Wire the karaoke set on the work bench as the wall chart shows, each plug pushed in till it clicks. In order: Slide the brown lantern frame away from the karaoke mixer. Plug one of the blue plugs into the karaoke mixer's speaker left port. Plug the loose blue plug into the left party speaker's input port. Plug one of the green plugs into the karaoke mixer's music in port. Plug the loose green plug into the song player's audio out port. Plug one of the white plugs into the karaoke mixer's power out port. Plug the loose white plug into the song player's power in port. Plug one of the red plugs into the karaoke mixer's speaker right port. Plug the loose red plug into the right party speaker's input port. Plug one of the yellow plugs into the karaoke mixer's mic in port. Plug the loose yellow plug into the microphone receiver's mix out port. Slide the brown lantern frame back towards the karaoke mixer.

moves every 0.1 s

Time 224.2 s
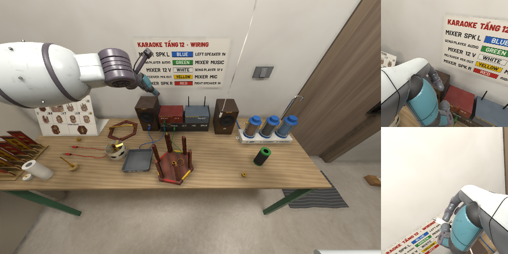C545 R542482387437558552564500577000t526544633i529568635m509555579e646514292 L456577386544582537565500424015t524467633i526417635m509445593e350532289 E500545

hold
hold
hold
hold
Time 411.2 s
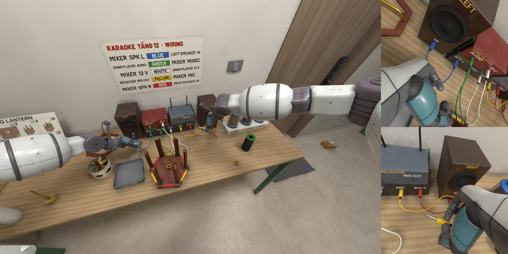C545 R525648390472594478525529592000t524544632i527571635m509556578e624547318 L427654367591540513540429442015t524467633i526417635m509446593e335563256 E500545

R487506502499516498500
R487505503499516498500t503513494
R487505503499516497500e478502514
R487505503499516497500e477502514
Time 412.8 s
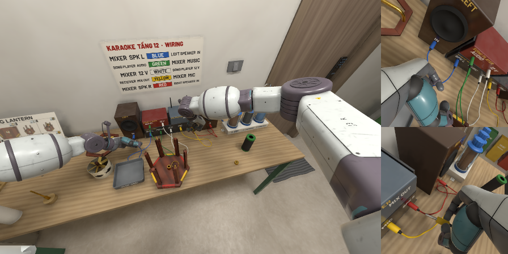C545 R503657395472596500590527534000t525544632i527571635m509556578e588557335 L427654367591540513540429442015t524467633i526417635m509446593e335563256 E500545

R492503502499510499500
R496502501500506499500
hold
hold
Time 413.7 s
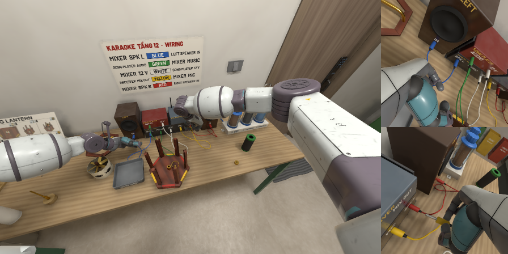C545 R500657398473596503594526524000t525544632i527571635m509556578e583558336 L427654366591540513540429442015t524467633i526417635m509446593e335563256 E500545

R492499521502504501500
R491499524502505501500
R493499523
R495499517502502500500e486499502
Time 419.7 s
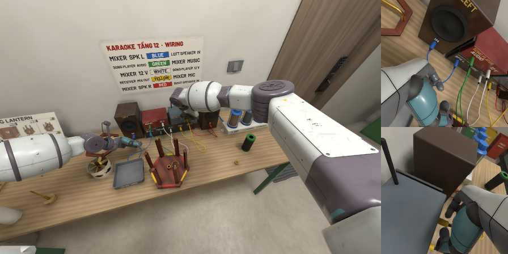C545 R495655417472596508595526518014t524534633i526582635m509554593e567560338 L427654366591540513540429442015t524467633i526417635m509446593e335563255 E500545

R509481486
R510483478e525485497
R511487471e527487496
R510490469e526490496
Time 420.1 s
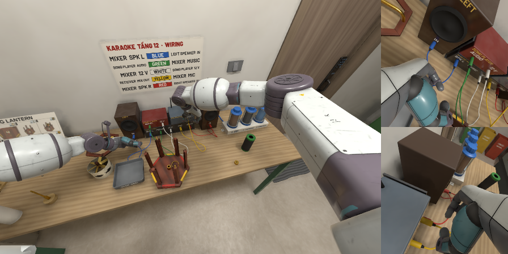C545 R499649408472596508595526518014t524534633i526582635m509554593e576555338 L427654367591540513540429442015t524467633i526417635m509446593e335563256 E500545

R508494473e522494496
R506497480e515496497
R504498489
hold
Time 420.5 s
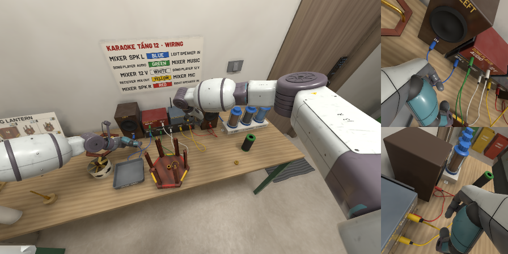C545 R501647401472596508595526518014t524534633i526582635m509554593e583553336 L427654367591540513540429442015t524467633i526417635m509446593e335563256 E500545

R500501499
hold
hold
R500489500 L500489500
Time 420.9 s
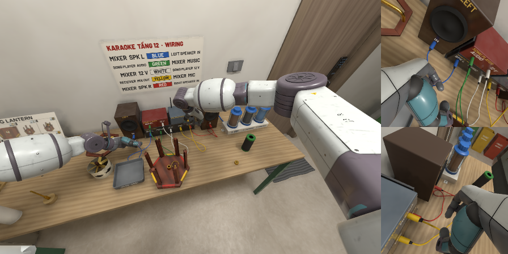C545 R501647400472596508595526518014t524534633i526582635m509554593e583553336 L427654366591540513540429442015t524466633i526417635m509446593e335563256 E500545

R501478500500499500500 L501477500500500501500
R505462499502498500500 L503461503502500503500
R510456496503496500500e519473495 L507453504503501505500
R517453494506493500500e529468491 L513449508505501508500
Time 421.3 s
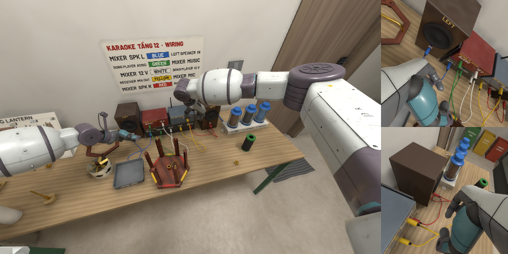C545 R504632400472595510594525522014t524534633i526582635m509554593e588546335 L428638368589544514543433440015t524467633i526417635m509446593e334559253 E500545

R523454492508491501500e538469486 L518448511506501511500
R529457490510489501500e546473481 L522450514508501514500
R532458490511487501500e550475477 L525450516509501516500
R533458490511486501500e551477473 L526450516509501516500e508491526
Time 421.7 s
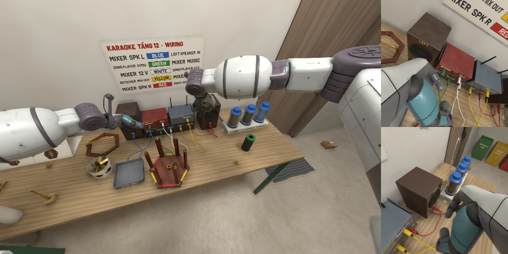C545 R515614397469593519589521541014t524534633i526582635m509554593e605535328 L436619373579559519554450433015t524467633i526417635m509446593e334556257 E500545

R533459489511487501500e551480470 L526451516509501516500e510491530
R532457489512487501500e550482466 L526450516509502516500e512490533
R532459489512487501500e549485463 L526452515509502517500e515491536
R532459489512487501500e549488459 L527451515509502516500e517489538
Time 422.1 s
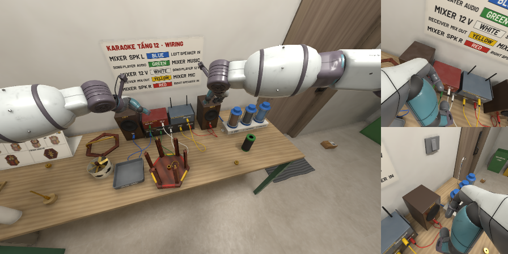C545 R528597393464589528579513559014t524534633i526582635m509554593e626527315 L446600379564572526562472427015t524467633i526417635m509446593e339552270 E500545

R533459489512487501500e548492456 L527452516509501516500e520487540
R532461490512487501500e545496455 L526454515509501516500e522486540
R530463491511488501500e541498455 L524457514509501515500e522485537
R524471493508490501500e532500462 L520466511507501512500
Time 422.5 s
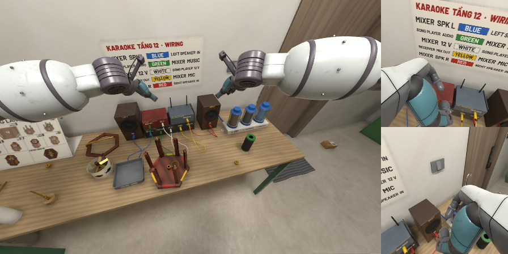C545 R540581389458584535568503574014t524534633i526582635m509554593e643524297 L454582385549580535564494424015t524467633i526417635m509446593e346546285 E500545

R516479495506493501500 L514476508504501509500
R507489498 L506488504502500505500
R501497499501499500500 L501496502
L499500501
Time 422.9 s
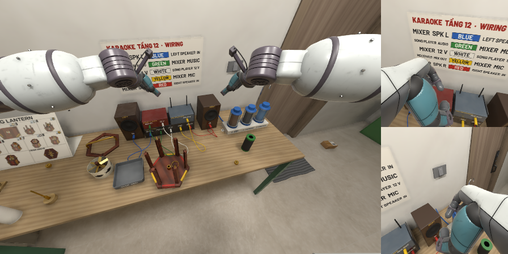C545 R543577388456582536564501577014t524534633i526582635m509554593e649525290 L457577387544582537564500424015t524467633i526417635m509446593e351543291 E500545

hold
hold
hold
R501500500
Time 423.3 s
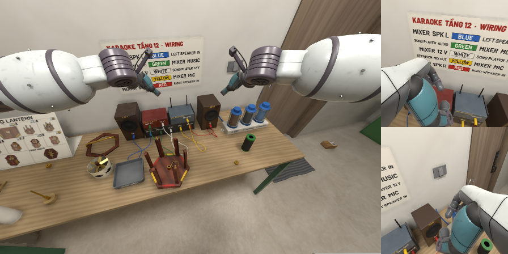C545 R543577388456582536564501577014t524534633i526582635m509554593e649525290 L457577387544582537564500423015t524467633i526417635m509446593e351543291 E500545

R502500500 L501501500
hold
hold
hold
hold
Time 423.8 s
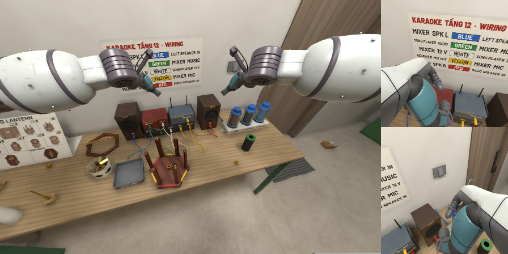C545 R543577388456582536564501577014t524534633i526582635m509554593e650525290 L457577387544582537564500423015t524467633i526417635m509446593e351543291 E500545

B496500500
B483502499
B466503499
R499497494501500500500 B453504498
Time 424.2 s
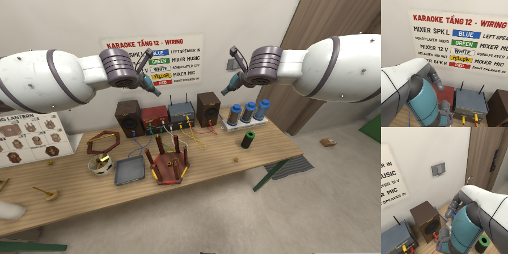C546 R543579387456583535564502577014t524534633i526582635m509554593e650525289 L457579386544582536564499423015t524467633i526417635m509446593e351543290 E500545

B449504498
B455504498
B469503499
hold
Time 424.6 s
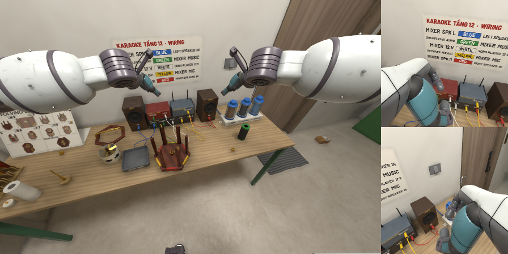C545 R543576389456582537564499577014t524534633i526582635m509554593e650525294 L457576388544581538564501424015t524467633i526417635m509446593e351544295 E500545

hold
hold
hold
hold
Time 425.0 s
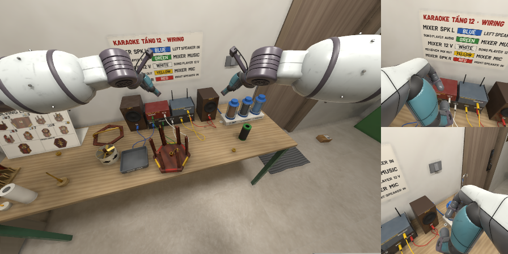C546 R543578387456582536564501577014t524534633i526582635m509554593e650525288 L457578387544582536564500423015t524467633i526417635m509446593e351543289 E500545

hold
hold
hold
hold
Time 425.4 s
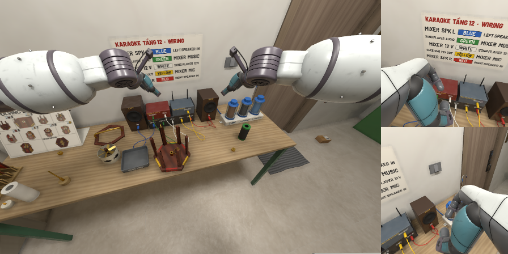C545 R543577388456582536564500577014t524534633i526582635m509554593e650525290 L457578387544582537564500424015t524467633i526417635m509446593e351543291 E500545

hold
R500500499 L500499499
L500499497t500501503i500498504m500500502
Lt501511513i499486515m499499518
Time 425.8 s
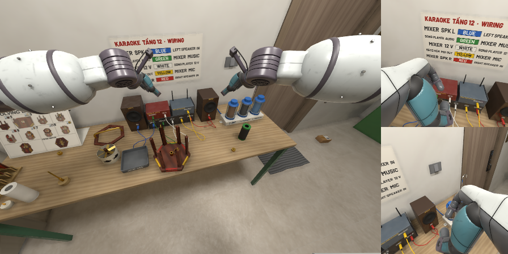C545 R543577388456582537564500577014t524534633i526582635m509554593e650525290 L457578387544582537564500423017t524467635i525415638m509446594e351543291 E500545

Lt501524519i500469519m497478545
R500501502 Lt501536516i502464513m497440556
Lt498532507i505473504m498430540
Lt497523500m500447515
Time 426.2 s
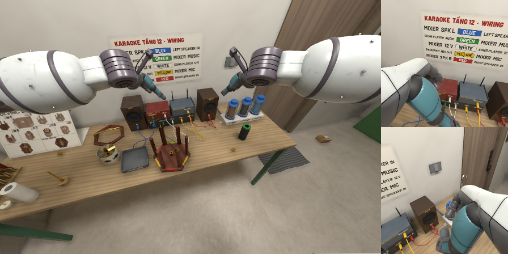C545 R543578388456582536564500577014t524534633i526582635m509554593e650525289 L457578387544582537564500423107t524506654i528375655m505384655e351543290 E500545

Li503493499m500478501
Lm500492499
hold
Lt499501500
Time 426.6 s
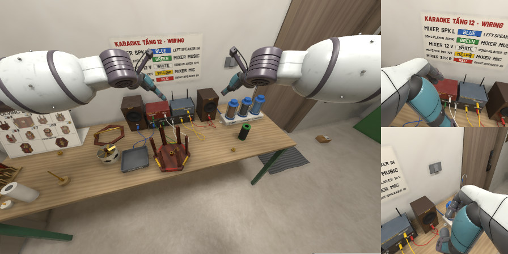C545 R543577388456582536564500577014t524534633i526582635m509554593e650525290 L457578387544582537564500423119t522513652i530371654m506370654e351543291 E500545

Rt500497505i499505507m499500505
Rt500486515i499520517m499503524
Rt502467520i501536518m497529550
Rt499463514i503535510m498567553
